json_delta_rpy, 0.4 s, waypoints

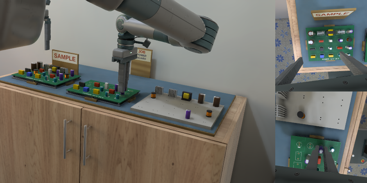R 552 -190 63, -1 0 -100, -100 10 1, 16. L 617 283 169, 0 0 -100, 0 -100 0, 128. Base. Camera -573 -622 446, 90 30 -31, 33 -94 8

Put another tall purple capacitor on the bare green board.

{"right": {"position": {"x": 0.6, "y": 0.2, "z": -10.6}, "rotation": {"roll": 0.0, "pitch": -0.1, "yaw": -0.4}, "grip": 0.10}, "left": {"position": {"x": 0.2, "y": 0.3, "z": -0.2}}, "base": {"forward": 0.1, "left": 0.3, "turn_left": 0.0}}
